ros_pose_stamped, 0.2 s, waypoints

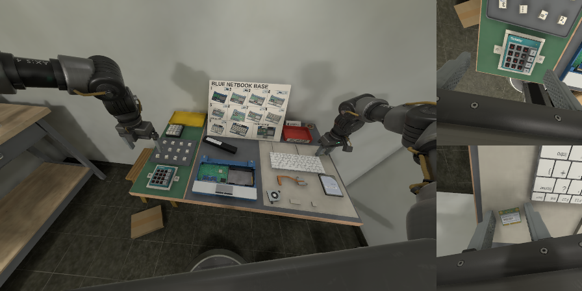R 543 -600 16, 0 0 -100, -6 100 0, 44. L 545 238 166, 0 0 -100, -24 -97 0, 110. Base. Camera 128 -9 606, 67 -7 -74, -11 -99 0
right_pose: {position: {x: 0.5430, y: -0.6000, z: 0.0159}, orientation: {x: 0.032, y: -0.999, z: 0.001, w: 0.000}}
right_gripper: {position: 0.0437}
left_pose: {position: {x: 0.5453, y: 0.2383, z: 0.1657}, orientation: {x: -0.993, y: 0.119, z: 0.002, w: 0.001}}
left_gripper: {position: 0.1100}
base: {forward: 0.0000, left: 0.0000, turn_left: 0.000}

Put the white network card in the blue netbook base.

right_pose: {position: {x: 0.5430, y: -0.5997, z: 0.0157}, orientation: {x: 0.032, y: -0.999, z: 0.001, w: -0.001}}
left_pose: {position: {x: 0.5454, y: 0.2381, z: 0.1656}, orientation: {x: -0.993, y: 0.119, z: 0.002, w: 0.001}}
base: {forward: 0.0001, left: 0.0000, turn_left: 0.000}
